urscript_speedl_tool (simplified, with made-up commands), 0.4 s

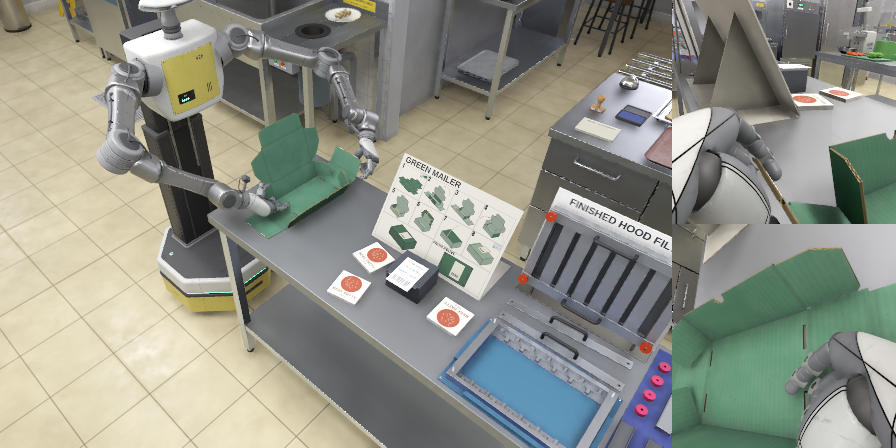R -218 1201 1452, 35 23 91, 66 63 -42, 68, tips 9 -10 130, 17 101 135, 7 47 80, -11 43 72. L 68 1205 1561, -47 74 -48, -56 18 81, 30, tips 14 -19 122, 16 -83 124, 7 -47 80, -11 -43 71. Base. Camera 1245, 0 68 73, 100 1 0

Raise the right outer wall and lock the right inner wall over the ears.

right: speedl(in_tool([0.000, 0.000, 0.000, 0.00, 0.00, 0.00]), a=5)
right: rq_move(53)
right: set_thumb([0.000, 0.000, 0.000])
right: set_index([-0.001, 0.003, -0.001])
right: set_middle([0.000, 0.000, 0.000])
right: set_ring([0.000, 0.000, 0.000])
left: speedl(in_tool([-0.015, -0.038, 0.062, -0.01, 0.14, -0.01]), a=5)
left: rq_move(182)
left: set_thumb([0.000, 0.000, 0.000])
left: set_index([0.000, 0.000, 0.000])
left: set_middle([0.000, 0.000, 0.000])
left: set_ring([0.000, 0.000, 0.000])
set_base([0.000, 0.000, 0.000])
